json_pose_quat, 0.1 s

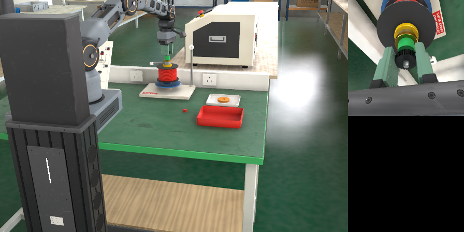R 645 -171 215, 1 0 -100, -96 27 0, 28. Base. Camera -1170 -646 651, 90 22 -38, 23 -97 -2
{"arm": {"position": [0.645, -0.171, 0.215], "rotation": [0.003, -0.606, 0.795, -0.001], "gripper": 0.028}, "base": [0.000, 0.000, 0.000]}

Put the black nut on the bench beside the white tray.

{"arm": {"position": [0.645, -0.171, 0.217], "rotation": [0.003, -0.772, 0.635, 0.000], "gripper": 0.022}}
